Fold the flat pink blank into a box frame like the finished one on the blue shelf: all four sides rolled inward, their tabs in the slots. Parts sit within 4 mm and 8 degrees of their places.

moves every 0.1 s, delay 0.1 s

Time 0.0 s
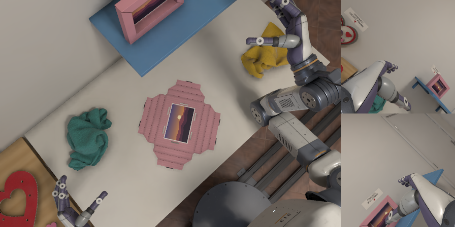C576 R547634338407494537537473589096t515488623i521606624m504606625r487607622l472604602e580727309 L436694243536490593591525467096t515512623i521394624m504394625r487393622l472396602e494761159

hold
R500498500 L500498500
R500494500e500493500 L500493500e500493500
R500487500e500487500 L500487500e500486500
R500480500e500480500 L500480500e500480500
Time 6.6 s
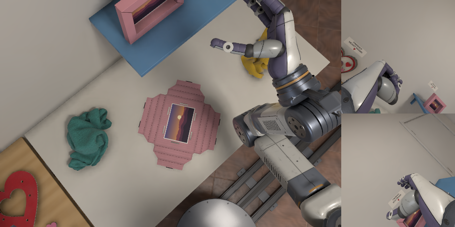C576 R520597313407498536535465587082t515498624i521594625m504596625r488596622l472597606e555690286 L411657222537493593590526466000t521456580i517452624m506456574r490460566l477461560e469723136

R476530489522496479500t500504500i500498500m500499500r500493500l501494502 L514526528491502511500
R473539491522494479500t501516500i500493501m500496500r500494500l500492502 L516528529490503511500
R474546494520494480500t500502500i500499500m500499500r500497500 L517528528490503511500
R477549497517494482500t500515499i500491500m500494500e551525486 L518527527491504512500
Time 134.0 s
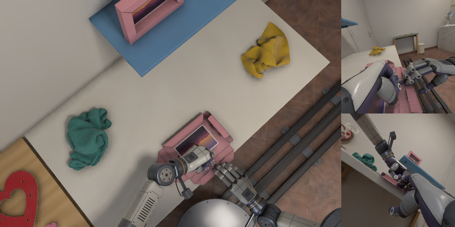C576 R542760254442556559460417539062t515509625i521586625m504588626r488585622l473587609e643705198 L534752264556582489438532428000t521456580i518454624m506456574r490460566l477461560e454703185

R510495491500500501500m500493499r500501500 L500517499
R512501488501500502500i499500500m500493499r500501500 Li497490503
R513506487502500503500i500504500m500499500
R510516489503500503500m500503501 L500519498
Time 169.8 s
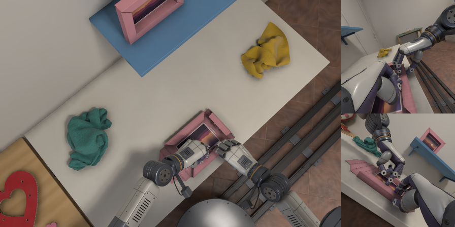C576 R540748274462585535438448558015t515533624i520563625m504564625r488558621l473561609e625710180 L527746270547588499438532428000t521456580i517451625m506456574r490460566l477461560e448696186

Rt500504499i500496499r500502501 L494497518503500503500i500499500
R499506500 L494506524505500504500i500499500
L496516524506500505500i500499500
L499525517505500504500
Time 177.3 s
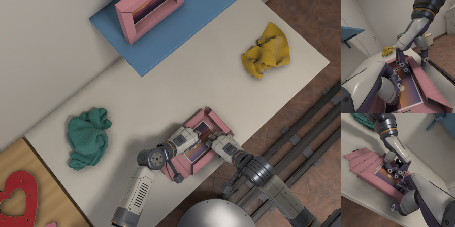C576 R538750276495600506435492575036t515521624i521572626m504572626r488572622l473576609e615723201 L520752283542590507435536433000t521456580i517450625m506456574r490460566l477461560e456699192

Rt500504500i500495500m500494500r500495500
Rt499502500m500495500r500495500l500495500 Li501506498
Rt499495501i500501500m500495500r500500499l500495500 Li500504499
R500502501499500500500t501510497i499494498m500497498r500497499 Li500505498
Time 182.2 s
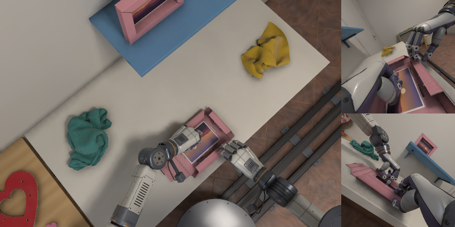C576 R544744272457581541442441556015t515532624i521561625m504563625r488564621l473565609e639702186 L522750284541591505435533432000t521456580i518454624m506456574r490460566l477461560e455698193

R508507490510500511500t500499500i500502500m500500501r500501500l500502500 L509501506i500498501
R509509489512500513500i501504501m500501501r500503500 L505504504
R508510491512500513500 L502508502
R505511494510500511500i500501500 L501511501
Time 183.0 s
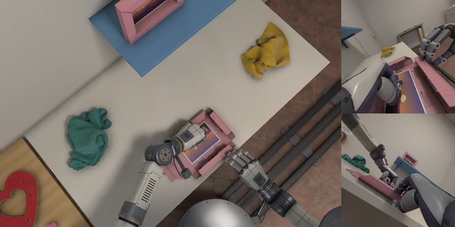C576 R548747266439554558462416537019t515530625i521563625m504566626r488563621l473565609e637701181 L526752287542591506435534432000t521456580i518454624m506456574r490460566l477461560e460699196

Rm501494498
hold
Rm501493498 Li499496501
Rm500493498
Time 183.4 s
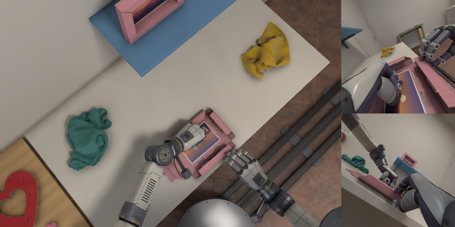C576 R548747267439552559462415536019t515530625i521563625m504565626r488563621l473565609e636702181 L526752287542591507435535432000t521456580i517454624m506456574r490460566l477461560e460699196

hold
hold
Rm500494498 Li499495502
hold
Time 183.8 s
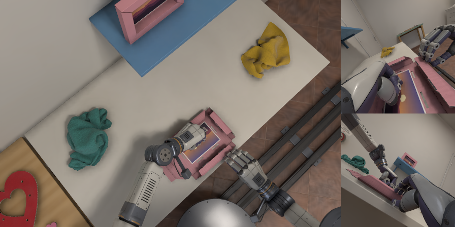C576 R548747267439552559462415536018t515530625i521563625m504564625r488563621l473565609e636702181 L526752287542591507435535432000t521456580i518454624m506456574r490460566l477461560e460699196

R499502502497501498500m500494499
R500499501496502497500 Li499495502
R502499499496502496500
R504500497496501496500m501496499 Li499494502
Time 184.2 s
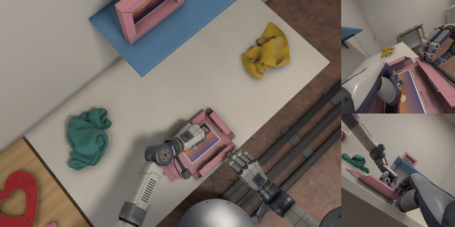C576 R548747266440554559461416538017t515530625i521563625m504562625r488563621l473565609e636701180 L526752287542591507435535432000t521456580i517454624m506456574r490460566l477461560e460699196

R504502497496500496500m500502500
R502505499496500497500m500504501
R500505501497500497500m500504501 Li498494502
R499503502498500499500
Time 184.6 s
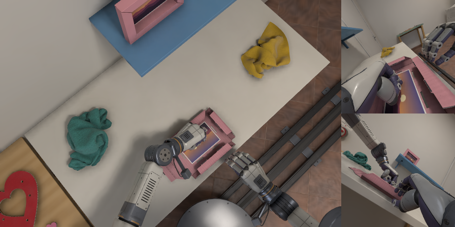C576 R549748264444560557457420543016t515530625i521563625m504560624r488563621l473565609e637699178 L526752287542591506435535432000t521456580i517453624m506456574r490460566l477461560e460699196

Li498493502
Rm500501500
hold
R499500503 Li498493502
R497498506502500502500
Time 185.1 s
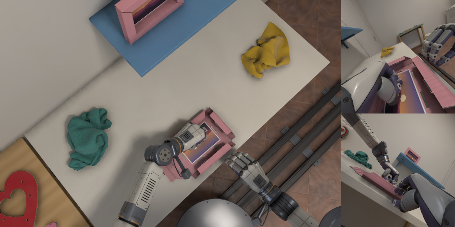C576 R549748264444562556457421544017t515530625i521563625m504563625r488563621l473565609e637699178 L526752286542591506435535432000t521456580i517453624m506456574r490460566l477461560e460699196

R494497509503500504500 Li498492502
R493498510503500503500
R493499511501500501500
R492499511499500499500 Li498491502
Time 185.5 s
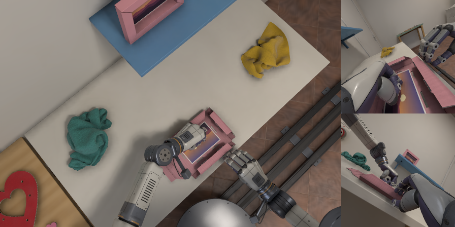C576 R547747267442558558460418541018t515530625i521563625m504563625r488563621l473565609e636701179 L526752286542591506435535432000t521456580i517453624m506456574r490460566l477461560e460699196

R492499512498500498500
R491499512497500497500 Li498490503
R491500513496500497500m500500501
R491502512495500495500
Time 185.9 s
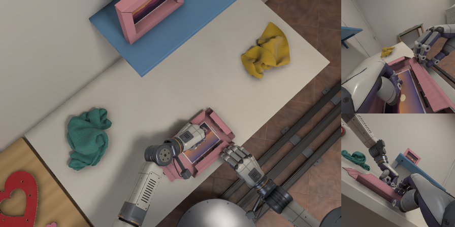C576 R544746270444560557458420543017t515530625i521563625m504562625r488563621l473565609e635704182 L526752286542591506435535432000t521456580i517453624m506456574r490460566l477461560e460699196

R493503511494500494500
R496502507m500502501
R498502504
R499502503499500500500m499503501
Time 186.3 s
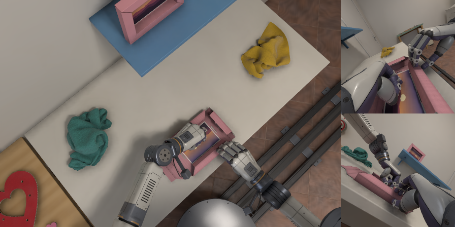C576 R542746273448567553453426547017t515530625i521563625m504561625r488563621l473565609e634706184 L526752286542591506435535432000t521456580i517452624m506456574r490460566l477461560e460699196

Rm499503502
hold
R499503503498500498500m500503502
R500504503496500496500m500503501
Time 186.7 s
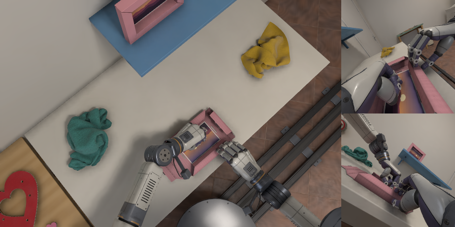C576 R542746273448567552453426548017t515530625i521563625m504562625r488563621l473565609e634706184 L526752286542591506435535432000t521456580i517452625m506456574r490460566l477461560e460699196

R500505503495500495500m500503501
R500506503494500495500
R500505503495500496500
hold
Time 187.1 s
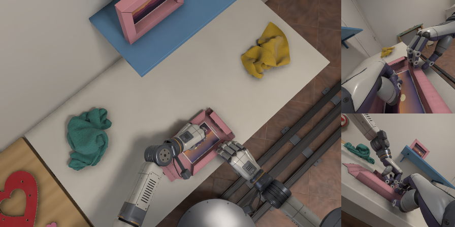C576 R542747273452573548448432552019t515530625i521563625m504565626r488563621l473565609e635705184 L526752286542591506435535432000t521456580i517452625m506456574r490460566l477461560e460699196

R500504502m500499500
Rm501498500
Rm501497500
hold
Rm500496500
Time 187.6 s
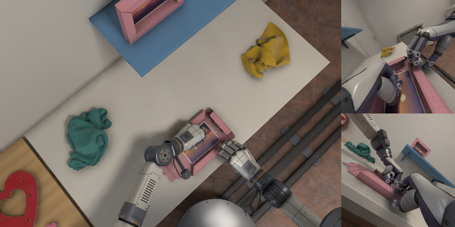C576 R542747273453574548448433553019t515530625i521563625m504566626r488563621l473565609e635705184 L526752286542591506435535432000t521456580i517452624m506456574r490460566l477461560e460699196

R500505502m500496499
R500506501m500495499
R500507501
Rm500494498
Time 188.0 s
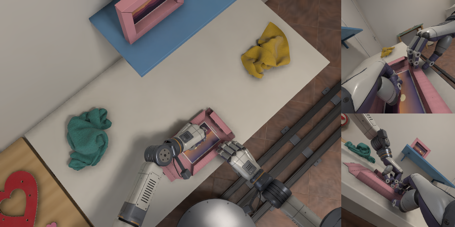C576 R542748273453574548448433552019t515530625i521563625m504566626r488563621l473565609e635705184 L526752286542591506435535432000t521456580i517452625m506456574r490460566l477461560e460699196

hold
Rm500493498
Rm500493498
Rm500492497
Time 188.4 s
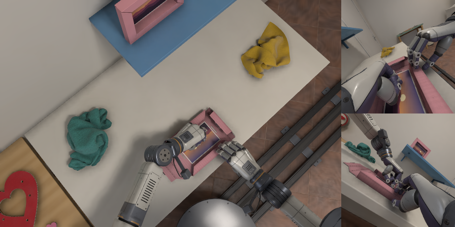C576 R542748273453574548448433552019t515530625i521563625m504565626r488563621l473565609e635705184 L526752286542591506435535432000t521456580i517452625m506456574r490460566l477461560e460699196

Rm501492497
Rm501491497
R501506502
hold
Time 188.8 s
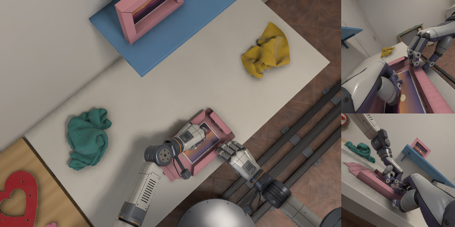C576 R542748273453574548448433552018t515530625i521563625m504564625r488563621l473565609e635706184 L526752286542591506435535432000t521456580i517452624m506456574r490460566l477461560e460699196

hold
R500506501m500492498
hold
hold
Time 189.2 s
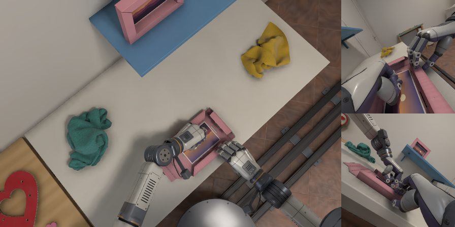C576 R542748273453574548448432552018t515530625i521563625m504564625r488563621l473565609e635706185 L526752286542591506435535432000t521456580i517452625m506456574r490460566l477461560e460699196

R500505502m501491497
R499505503
R499505504
hold
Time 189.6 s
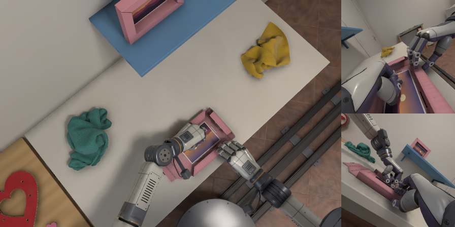C576 R542748273453574548448433552017t515530625i521563625m504562625r488563621l473565609e635706185 L526752286542591506435535432000t521456580i517452625m506456574r490460566l477461560e460699196

R499506502
Rm500494499
hold
Rm500495499
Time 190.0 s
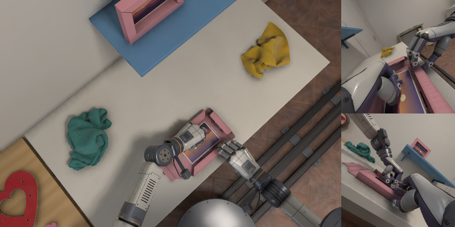C576 R542748274453574548448433552016t515530625i521563625m504561625r488563621l473565609e634706185 L526752286542591506435535432000t521456580i517452625m506456574r490460566l477461560e460699196

R500506502498500499500t500499499i500501500m500498499r500502500l500502500
R500505502495500496500 Li498490502
R500503502493500494500t500499500m499499499
R500502502491500492500
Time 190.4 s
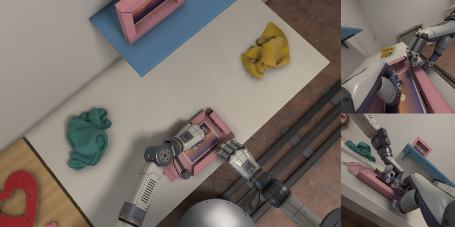C576 R542748274455576546446436554018t515530624i521564625m504562624r488565621l473567609e634706185 L526752286542591506435535432000t521456580i517452624m506456574r490460566l477461560e460699196

R499501502490500491500m500499500 Li498489503
R499500503490500490500
R499500503491500491500
R500502503494500494500m500499501 Li498490502
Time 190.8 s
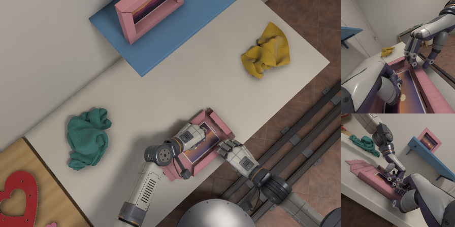C576 R542747273464586537439449561019t515529624i521564625m504563624r488565621l473567609e635707187 L526752286542591506435535432000t521456580i517452625m506456574r490460566l477461560e460699196

hold
Rm500500501 Li498489503
Li498491503
Li498492503
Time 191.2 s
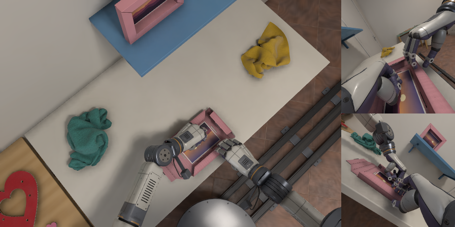C576 R542746273467588534438453562019t515529624i521564625m504563625r488565621l473567609e635708189 L526752286542591507435535432000t521456580i517451624m506456574r490460566l477461560e460699196

R500505503m500501501 Li498490503
R499505504
Li498491502
R498506504m500502501
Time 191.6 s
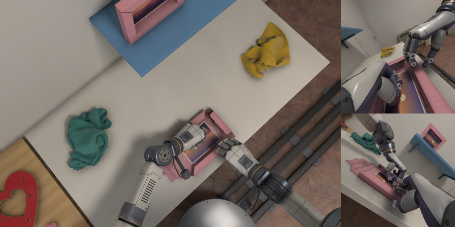C576 R542746274467588534438453563019t515529624i521564625m504563625r488565621l473567609e634708189 L526752286542591506435535432000t521456580i517452625m506456574r490460566l477461560e460699196

Li498491502
Rm500503502
R500504503 Li498489503
hold
